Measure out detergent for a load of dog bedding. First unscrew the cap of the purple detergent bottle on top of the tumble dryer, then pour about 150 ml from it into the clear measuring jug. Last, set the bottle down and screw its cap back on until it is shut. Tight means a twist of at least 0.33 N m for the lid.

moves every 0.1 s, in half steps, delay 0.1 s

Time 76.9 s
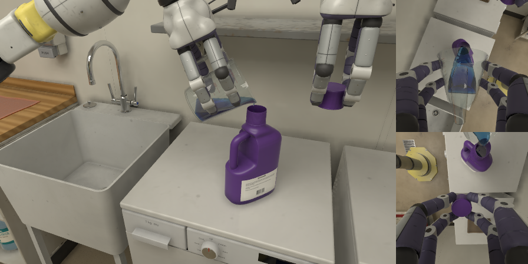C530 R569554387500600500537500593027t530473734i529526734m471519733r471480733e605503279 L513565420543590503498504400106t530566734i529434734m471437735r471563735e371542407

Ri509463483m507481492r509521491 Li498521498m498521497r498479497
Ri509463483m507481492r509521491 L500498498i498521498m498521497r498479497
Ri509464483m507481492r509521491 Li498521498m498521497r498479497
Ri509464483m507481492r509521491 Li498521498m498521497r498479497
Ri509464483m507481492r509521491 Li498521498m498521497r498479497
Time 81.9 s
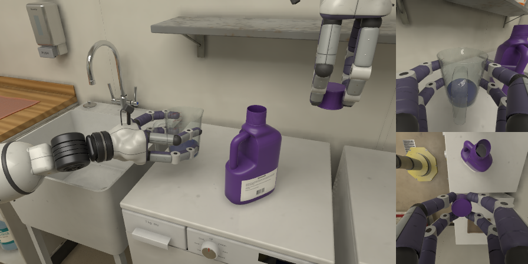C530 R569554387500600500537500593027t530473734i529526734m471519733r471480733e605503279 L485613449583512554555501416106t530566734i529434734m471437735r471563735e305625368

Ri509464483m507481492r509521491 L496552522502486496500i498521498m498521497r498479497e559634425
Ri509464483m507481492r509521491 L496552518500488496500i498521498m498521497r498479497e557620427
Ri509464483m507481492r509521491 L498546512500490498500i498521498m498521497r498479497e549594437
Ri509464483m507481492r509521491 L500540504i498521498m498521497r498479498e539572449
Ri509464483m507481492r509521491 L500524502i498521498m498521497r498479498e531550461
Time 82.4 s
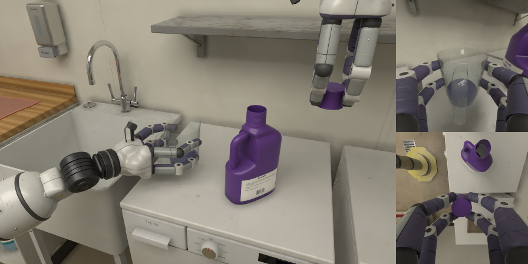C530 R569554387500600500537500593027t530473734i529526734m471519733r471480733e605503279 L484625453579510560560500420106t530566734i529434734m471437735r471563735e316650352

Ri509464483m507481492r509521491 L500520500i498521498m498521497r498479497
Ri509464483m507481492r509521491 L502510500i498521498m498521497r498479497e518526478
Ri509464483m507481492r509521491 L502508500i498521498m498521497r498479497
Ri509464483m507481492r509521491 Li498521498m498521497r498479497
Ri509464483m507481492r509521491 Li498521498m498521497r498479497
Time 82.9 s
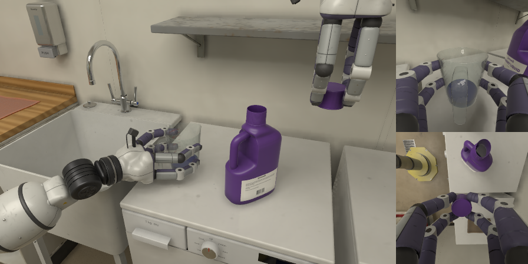C530 R569554387500600500537500593027t530473734i529526734m471519733r471480733e605503279 L484628454579510561561500421106t530566734i529434734m471437735r471563735e319655348

Ri509464483m507481492r509521491 Li498521498m498521497r498479497
Ri509464483m507481492r509521491 Li498521498m498521497r498479497
Ri509464483m507481492r509521491 Li498521498m498521497r498479497
Ri509464483m507481492r509521491 Li498521498m498521497r498479497
Ri510464483m507481492r509521491 Li498521498m498521497r498479497
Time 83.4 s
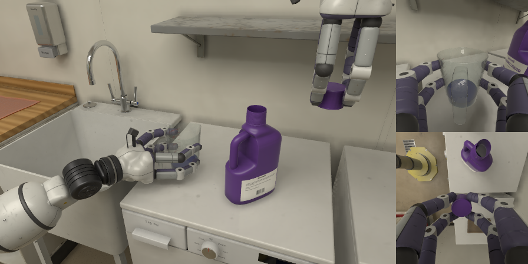C530 R569554387500600500537500593027t530473734i529526734m471519733r471480733e605503279 L484628454579510561561500421106t530566734i529434734m471437735r471563735e320655348

Ri510464483m507481492r509521491 Li498521498m498521497r498479497
Ri510464483m507481492r509521491 Li498521498m498521497r498479497
Ri510464483m507481492r509521491 Li498521498m498521497r498479497
Ri510464483m507481492r509521491 Li498521498m498521497r498479497
Ri510464483m507481492r509521491 Li498521498m498521497r498479497
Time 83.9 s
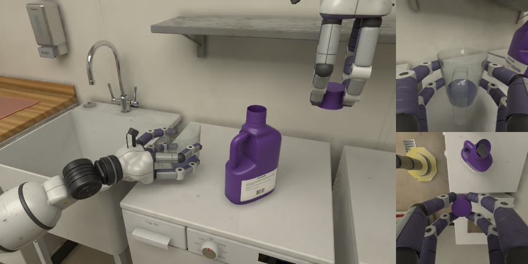C530 R569554387500600500537500593027t530473734i529526734m471519733r471480733e605503279 L484628454579510561561500421106t530566734i529434734m471437735r471563735e320655348

Ri510464483m507481492r509521491 L500498500i498521498m498521497r498479497
Ri510464483m507481492r509521491 L500492500i498521498m498521497r498479497e510512492
Ri510464483m507481492r509521491 L500484500i498521498m498521497r498479497e516518490
Ri510464483m507481492r509521491 L500476498i498521498m498521497r498479497e518516492
Ri510464483m507481492r509521491 L500464496500502500500i498521498m498521497r498479497e520512498
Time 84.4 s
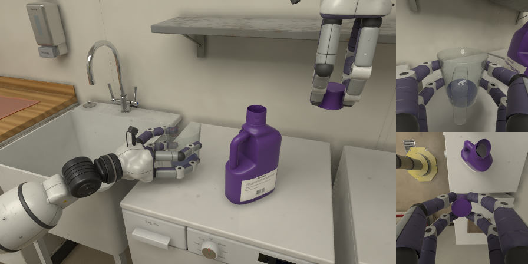C530 R569554387500600500537500593027t530473734i529526734m471519733r471480733e605503279 L484626453579511561561500421106t530566734i529434734m471437735r471563735e321657347

Ri510464483m507481492r509521491 L502450490500504500500i498521498m498521497r498479497e508494514
Ri510464483m507481492r509521491 L504438482500508502500i498521498m498521497r498479497e487466538
Ri510464483m507481492r509521491 L504428474498514506500i498521498m498521497r498479497e469440555
Ri510464483m507481492r509521491 L505424468498518508500i498521498m498521497r498479497e457416569
Ri510464483m507481492r509521491 L507422462498522508500i498521498m498521497r498479497e447398575
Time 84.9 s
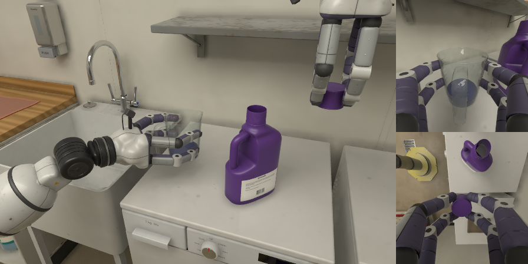C530 R569554387500600500537500593027t530473734i529526734m471519733r471480733e605503279 L485610448583514554554501416106t530566734i529434734m471437735r471563734e319647357

Ri510464483m507481492r509521491 L509422458498526508500i498521498m498521497r498479498e445384577
Ri510464483m507481492r509521491 L507426458496530510500i498521498m498521497r498479497e451382569
Ri510464483m507481492r509521491 L505432458496530510500i498521498m498521497r498479497e461386561
Ri510464483m507481492r509521491 L507436458496530510500i498521498m498521497r498479497e471396553
Ri510464483m507481492r509521491 L507444460496530512500i498521498m498521497r498479497e489416546
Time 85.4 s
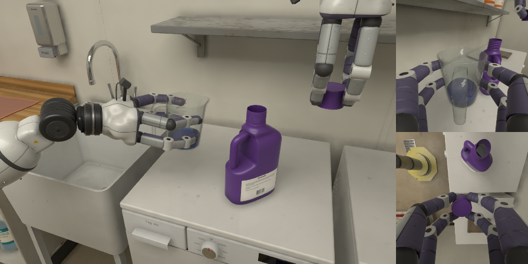C530 R569554387500600500537500593027t530473734i529526734m471519733r471480733e605503280 L488591435592523532533502405106t530566734i529434734m471437735r471563735e309620373

Ri510464483m507481492r509521491 L507442462496532512500i498521498m498521497r498479497
Ri510464483m507481492r509521491 L509444462496532512500i498521498m498521497r498479497
Ri510464483m507481492r509521491 L511446464496528512500i498521498m498521497r498479497
Ri510464483m507481492r509521491 L515450468498524514500i498521498m498521497r498479497
Ri510464483m507481492r509521491 L516452474498518516500i498521498m498521497r498479497
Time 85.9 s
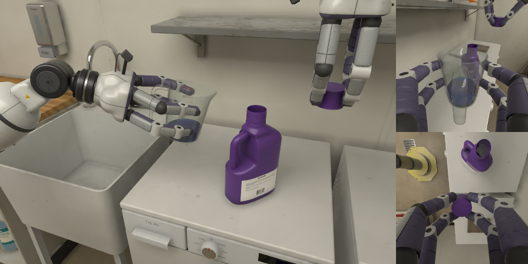C530 R569554387500600500537500593027t530473734i529526734m471519733r471480733e605503280 L491578424593535508507502400106t530566734i529434734m471437735r471563735e315607385

Ri510464483m507481492r509521491 L518456482498512520500i498521498m498521497r498479497
Ri510464483m507481492r509521491 L522460488498508522500t500487499i498521498m498521497r498479497
Ri510464483m507481492r509521491 L526464494500506524500i498521498m498521496r498479497
Ri510464483m507481492r509521491 L530470497502502526500i499521499m499521497r499479498
Ri510464483m507481492r509521491 L530472499501500528500i499521498m499521497r499479497
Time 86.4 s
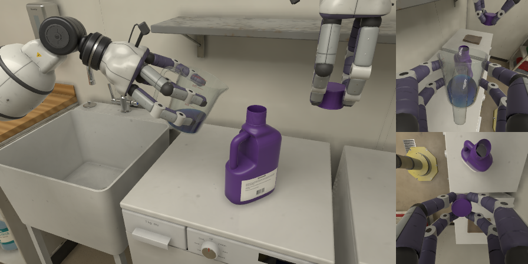C530 R569554387500600500537500593027t530473734i529526734m471519733r471480733e605503280 L496569421584554500500501400106t530566734i529434734m471437734r471563735e333593397

Ri510464483m507481492r509521491 L530476499501500528500i499521498m499521497r499479497e575426541
Ri510464483m507481492r509521491 L532480501501500528500i499521498m499521497r499479498e569422535
Ri510464483m507481492r509521491 L532486501501498528500i499521498m499520497r499479498
Ri510464483m507481492r509521491 L532486499501498528500i499521498m499520497r499479497
Ri510464483m507481492r509521491 L532490497503498528500i499521498m499520497r499479497
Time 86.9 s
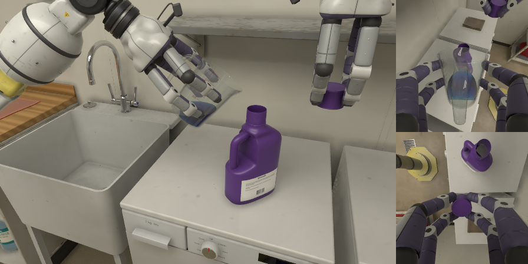C530 R569554387500600500537500593027t530473734i529526734m471519733r471480733e605503280 L504566420567574500499501400106t530566734i529434734m471437734r471563735e354575406

Ri510464483m507481492r509521491 L532494499504500526500i499521498m499520497r499479497
Ri510464483m507481492r509521491 L530496499504500524500i499521498m499521497r499479497
Ri510464483m507481492r509521491 L526496498502498522500i499521498m499521497r499479497
Ri510464483m507481492r509521491 L522498498502498518500i499521498m499520497r499479497
Ri510464483m507481492r509521491 L516498500502498512500i499521498m499520497r499479497
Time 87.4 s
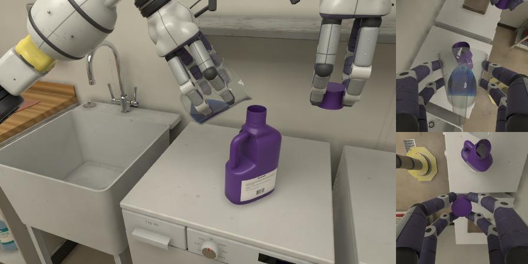C530 R569554387500600500537500593027t530473734i529526734m471519733r471480733e605503280 L510566420551586501499502400106t530566734i529434734m471437734r471563735e370563409

Ri510464483m507481492r509521491 L510498500502500508500i499521498m499520497r499479497
Ri510464483m507481492r509521491 L504498500502500504500i499521498m499521497r499479497
Ri510464483m507481492r509521491 Li499521498m499521497r499479497
Ri510464483m507481492r509521491 L500498498i499521498m499520497r499479497
Ri510464483m507481492r509521491 Li499521498m499520497r499479497
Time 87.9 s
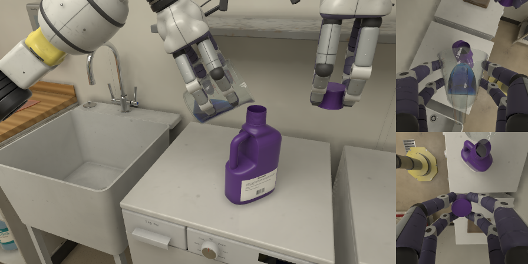C530 R569554387500600500537500593027t530473734i529526734m471519733r471480733e605503279 L512566420546589502499503400106t530566734i529434734m471437734r471563735e377559409

Ri510464483m507481492r509521491 Li499521498m499520497r499479497
Ri510464483m507481492r509521491 Li499521498m499521497r499479497
Ri510464483m507481492r509521491 L500496500500500502500i499521498m499521497r499479497
Ri510464483m507481492r509521491 L502496500500500504500i499521498m499520497r499479497
Ri510464483m507481492r509521491 L504494500500500508500i499521498m499520497r499479497
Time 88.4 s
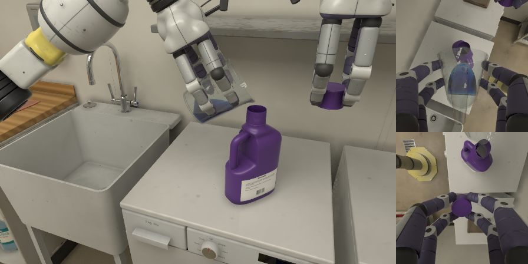C530 R569554387500600500537500593027t530473734i529526734m471519733r471480733e605503279 L512565420545589502499503400106t530566734i529434734m471437734r471563735e378558409

Ri510464483m507481492r509521491 L504492498502500510500i499521498m499520497r499479497
Ri510464483m507481492r509521491 L506490498502500512500i499521498m499521497r499479497
Ri510464483m507481492r509521491 L508488500502500512500i499521498m499521497r499479497
Ri510464483m507481492r509521491 L508488500500500514500i499521498m499520497r499479497e530458495
Ri510464483m507481492r509521491 L508488500502500514500i499521498m499520497r499479497e524448492
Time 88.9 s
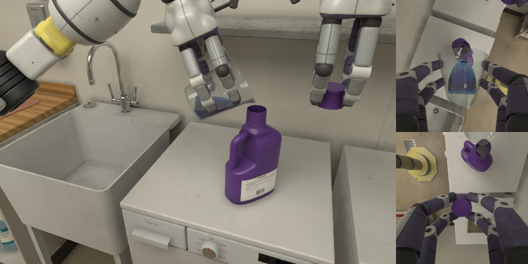C530 R569554387500600500537500593027t530473734i529526734m471519733r471480733e605503279 L513564420537593502498503400106t530566734i529434734m471437734r471563735e384553408

Ri510464483m507481492r509521491 L506484498502500514500i499521498m499520497r499479497e524448490
Ri510464483m507481492r509521491 L506486498502500512500i499521498m499520497r499479497e524452490
Ri510464483m507481492r509521491 L508484500502498512500i499521498m499520497r499479497e524454490
Ri510464483m507481492r509521491 L506486498502498512500i499521498m499521497r499479497e524458490
Ri510464483m507481492r509521491 L506488498502500510500i499521498m499521497r499479497e518462490
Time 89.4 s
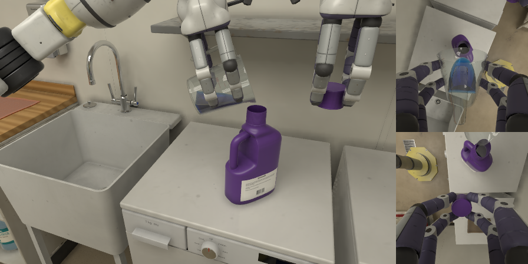C530 R569554387500600500537500593027t530473734i529526734m471519733r471480733e605502279 L515561420524597502498503400106t530566734i529434734m471437734r471563735e393538405

Ri510464483m507481492r509521491 L504492500502500506500i499521498m499520497r499479497e510466492
Ri510464483m507481492r509521491 L502496500502500504500e502468492
Ri510464483m507481492r509521491 L500494500e498474494
Ri510464483m507481492r509521491
Ri510464483m507481492r509521491 L500496500
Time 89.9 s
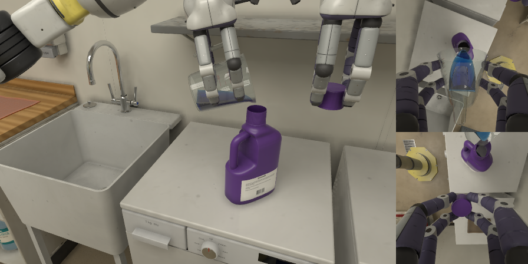C530 R569554387500600500537500593027t530473734i529526734m471519733r471480733e605503280 L515560420520598503497504400106t530566734i529434734m471437734r471563735e394531404

Ri510464483m507481492r509521491
Ri510464483m507481492r509521491
Ri510464483m507481492r509521491
Ri510464483m507481492r509521491
Ri510464483m507481492r509521491 L500498500500500502500
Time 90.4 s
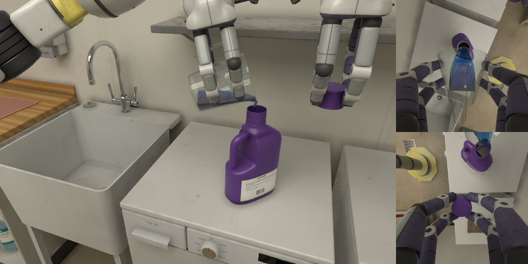C530 R569554387500600500537500593027t530473734i529526734m471519733r471480733e605503279 L515560420521598503497504400106t530566734i529434734m471437734r471563735e394531404

Ri510464483m507481492r509521491
Ri510464483m507481492r509521491
Ri510464483m507481492r509521491
Ri510464483m507481492r509521491
Ri510464483m507481492r509521491
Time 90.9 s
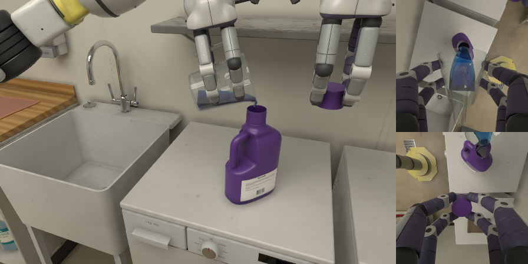C530 R569554387500600500537500593027t530473734i529526734m471519733r471480733e605503279 L515560420520598503497504400106t530566734i529434734m471437734r471563735e394531404

Ri510464483m507481492r509521491
Ri510464483m507481492r509521491
Ri510464483m507481492r509521491
Ri510464483m507481492r509521491
Ri510464483m507481492r509521491
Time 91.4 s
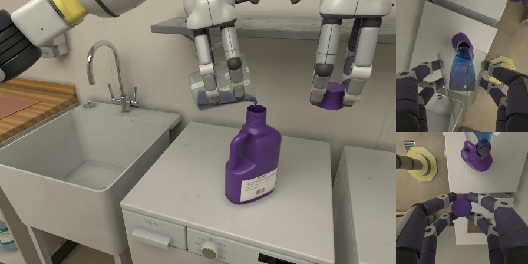C530 R569554387500600500537500593027t530473734i529526734m471519733r471480733e605503279 L515560420520598503497504400106t530566734i529434734m471437734r471563735e394531404

Ri510464483m507481492r509521491
Ri510464483m507481492r509521491
Ri510464483m507481492r509521491
Ri510464483m507481492r509521491
Ri510464483m507481492r509521491
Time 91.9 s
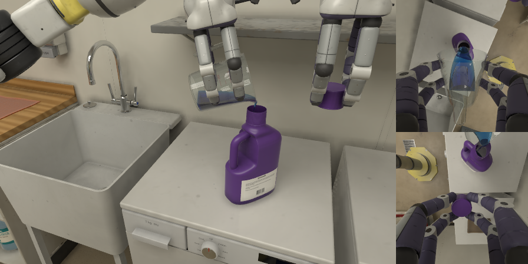C530 R569554387500600500537500593027t530473734i529526734m471519733r471480733e605503279 L515560420520598503497504400106t530566734i529434734m471437734r471563735e394531404

Ri510464483m507481492r509521491
Ri510464483m507481492r509521491
Ri510464483m507481492r509521491
Ri510464483m507481492r509521491
Ri510464483m507481492r509521491
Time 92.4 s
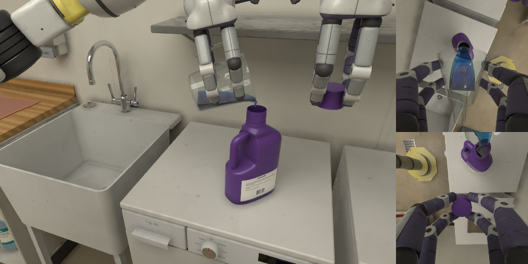C530 R569554387500600500537500593027t530473734i529526734m471519733r471480733e605503279 L515560420520598503497504400106t530566734i529434734m471437734r471563735e394531404

Ri510464483m507481492r509521491 L498500500500500498500
Ri510464483m507481492r509521491 L494506500498500490500
Ri510464483m507481492r509521491 L488510500498500484500
Ri510464483m507480492r509521491 L486512502498500480500
Ri510464483m507480492r509521491 L488514500498500480500
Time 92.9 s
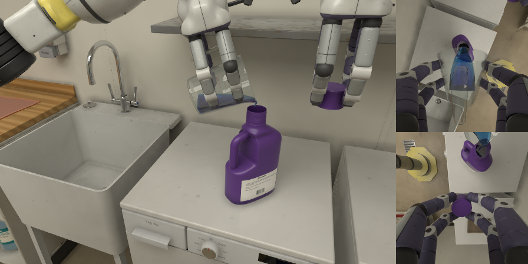C530 R569554387500600500537500593027t530473734i529526734m471519733r471480733e605503279 L514562420530595503498504400106t530566734i529434734m471437734r471563735e385537406

Ri510464483m507481492r509521491 L488516500498500482500
Ri510464483m507481492r509521491 L490514502498500482500
Ri510464483m507481492r509521491 L492512502496500484500
Ri510464483m507480492r509521491 L494508500496502488500
Ri510464483m507480492r509521491 L496502500
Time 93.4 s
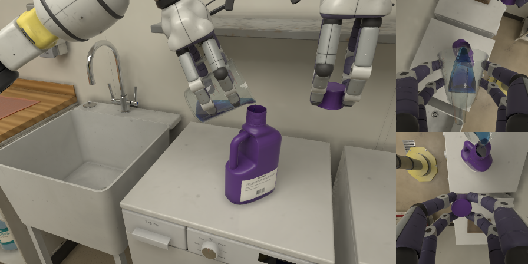C530 R569554387500600500537500593027t530473734i529526734m471519733r471480733e605503279 L513566420544590503499504400106t530566734i529434734m471437734r471563735e372546408

Ri510464483m507481492r509521491
Ri510464483m507481492r509521491 L500498500
Ri510464483m507481492r509521491
Ri510464483m507480492r509521491
Ri510464483m507480492r509521491
